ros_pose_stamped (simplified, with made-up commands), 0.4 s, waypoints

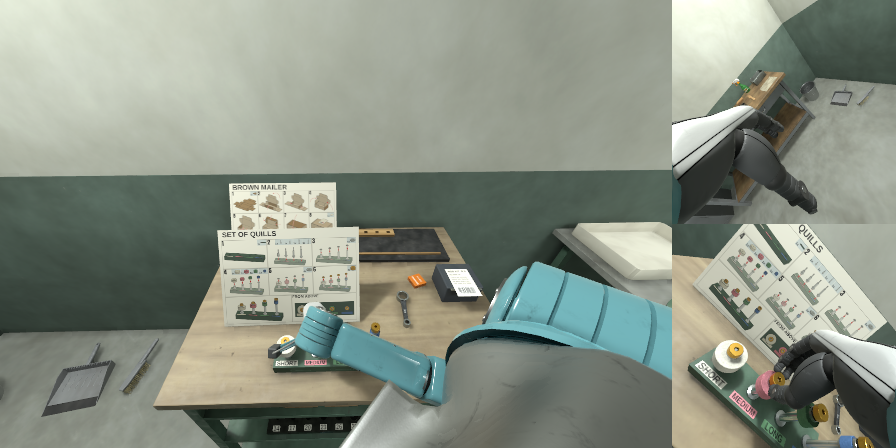R 365 -271 940, 0 -1 -100, 77 -64 0, 18, tips 15 31 124, 24 64 125, 6 64 125. L 329 461 1231, 1 0 -100, -87 -50 -1, 96, tips 15 12 123, 21 -106 124, 4 -106 125. Base. Head -46 36. Camera 86 -63 1542, 56 -58 -59, -72 -70 0
right_pose: {position: {x: 0.3649, y: -0.2713, z: 0.9397}, orientation: {x: 0.905, y: 0.426, z: -0.002, w: 0.003}}
right_gripper: {position: 0.0182}
right_thumb: {thumb_x: 0.0152, thumb_y: 0.0306, thumb_z: 0.1235}
right_index: {index_x: 0.0240, index_y: 0.0638, index_z: 0.1251}
right_middle: {middle_x: 0.0062, middle_y: 0.0639, middle_z: 0.1246}
left_pose: {position: {x: 0.3293, y: 0.4612, z: 1.2309}, orientation: {x: -0.865, y: 0.502, z: -0.004, w: 0.003}}
left_gripper: {position: 0.0960}
left_thumb: {thumb_x: 0.0152, thumb_y: 0.0120, thumb_z: 0.1231}
left_index: {index_x: 0.0212, index_y: -0.1057, index_z: 0.1242}
left_middle: {middle_x: 0.0041, middle_y: -0.1062, middle_z: 0.1253}
base: {forward: 0.0000, left: 0.0000, turn_left: 0.000}
head: {pan: -0.799, tilt: 0.635}

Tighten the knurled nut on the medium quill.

right_pose: {position: {x: 0.3651, y: -0.2696, z: 0.9396}, orientation: {x: 0.628, y: 0.778, z: 0.000, w: -0.002}}
right_gripper: {position: 0.0175}
right_thumb: {thumb_x: 0.0150, thumb_y: 0.0311, thumb_z: 0.1239}
right_middle: {middle_x: 0.0062, middle_y: 0.0638, middle_z: 0.1246}
left_pose: {position: {x: 0.3304, y: 0.4605, z: 1.2308}, orientation: {x: -0.865, y: 0.502, z: -0.004, w: 0.004}}
base: {forward: 0.0001, left: 0.0001, turn_left: 0.000}
head: {pan: -0.796, tilt: 0.635}
